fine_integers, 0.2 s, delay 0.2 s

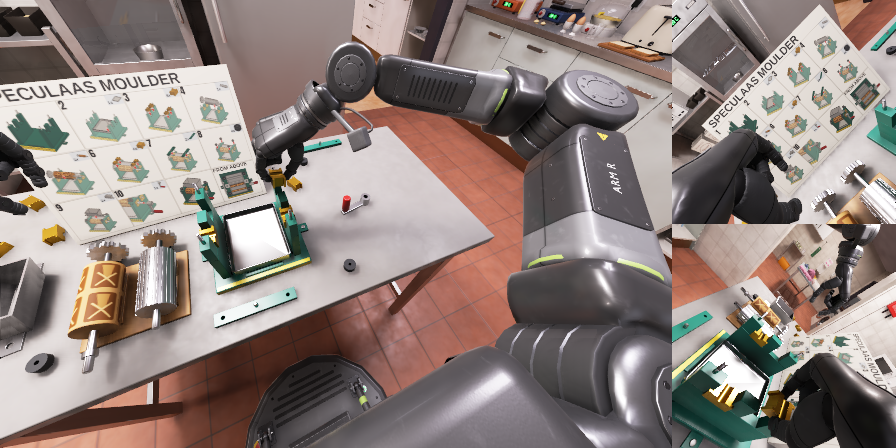R 493 -80 960, 21 12 -97, 3 99 13, 11, tips 15 28 124, 15 63 126, 7 45 63, -10 43 56, -22 41 51. L 515 261 1013, 0 0 -100, -98 19 0, 22, tips 15 -21 124, 15 -73 125, 7 -43 74, -10 -40 66, -22 -39 59. Base. Camera 141 -33 1265, 53 -29 -80, -40 -91 6
49262,-8020,96029,662,29217,1873,1065,1507,2819,12435,1517,6282,12551,695,4486,6297,-1003,4280,5625,-2189,4140,5104,51490,26102,101318,20004,-24215,-24,2208,1470,-2093,12437,1545,-7271,12516,654,-4332,7385,-986,-4027,6590,-2151,-3894,5950,0,0,0

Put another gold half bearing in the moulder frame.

49273,-8091,95413,689,29236,1873,0,1611,4316,12037,1730,4820,12082,688,4487,6354,-1023,4261,5643,-2125,4156,5164,51455,26107,101326,20004,-24214,-16,2213,1455,-2099,12438,1546,-7297,12521,654,-4337,7399,-992,-4031,6545,-2129,-3896,5954,-8,-3,1
